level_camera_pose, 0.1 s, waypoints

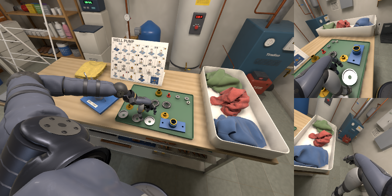R 537 312 107, 0 100 0, 59 0 81, 96, tips 15 -12 123, 21 106 124, 4 106 125, -13 107 122, -28 104 102. L 8 541 368, 19 93 -32, -86 0 -51, 45, tips 15 -6 125, 15 -88 126, 7 -44 74, -10 -40 66, -22 -39 60. Base. Head 36 47. Camera 585, 0 73 68, 100 0 0
R634578277500600500559500581096t500500500i500500500m500500500r500500500l500500500 L502635342519593468414500449045t500500500i500500500m500500500r500500500l500500500 B500500500 E500500

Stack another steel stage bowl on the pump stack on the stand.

L503639339519593467414500449046 B500500499
